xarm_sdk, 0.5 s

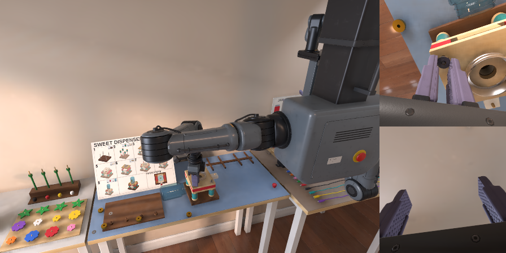R 513 -245 413, 95 6 30, 10 87 -49, 94. L 255 413 130, -1 -1 -100, 90 -44 0, 16. Base. Camera -555 608 845, 88 -19 -44, -22 -98 -2
right.set_servo_cartesian([513.2, -244.8, 412.6, -58.0, 54.8, -59.1])
right.set_gripper_position(850)
left.set_servo_cartesian([254.6, 413.4, 130.4, -179.8, 0.8, 64.0])
left.set_gripper_position(149)
base.move(0.0, 0.0, 0.0)

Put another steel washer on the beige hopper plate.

right.set_servo_cartesian([513.3, -244.7, 412.6, -58.0, 54.8, -59.1])
left.set_servo_cartesian([254.0, 412.8, 122.2, -179.8, 0.8, 64.0])
left.set_gripper_position(130)
base.move(-0.1, 0.0, 0.0)
